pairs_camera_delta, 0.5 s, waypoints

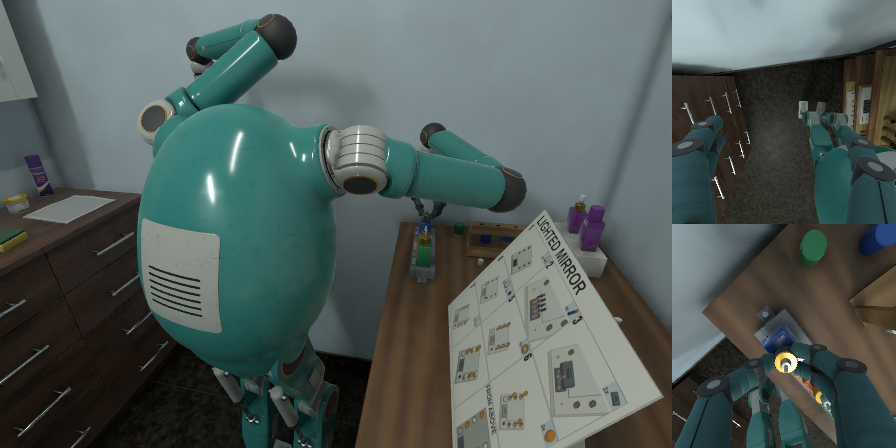R 275 -33 1093, 3 90 44, 64 32 -70, 16, tips 0 -17 145, 12 16 146, -12 17 146. L -369 -268 1098, 3 89 45, 91 16 -38, 126, tips 0 75 145, 12 -74 147, -12 -74 147. Base. Camera 559, -3 -90 -45

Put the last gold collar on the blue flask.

R: position x=+0 y=+1 z=+0 rotation rx=+0.1 ry=+0.1 rz=+0.1 grip=+8 thumb thumb_x=+0 thumb_y=-4 thumb_z=+0 index index_x=+0 index_y=+4 index_z=+0 middle middle_x=+0 middle_y=+4 middle_z=+0 | L: position x=+0 y=+0 z=+0 | base forward=+0 left=+0 turn_left=+0.0
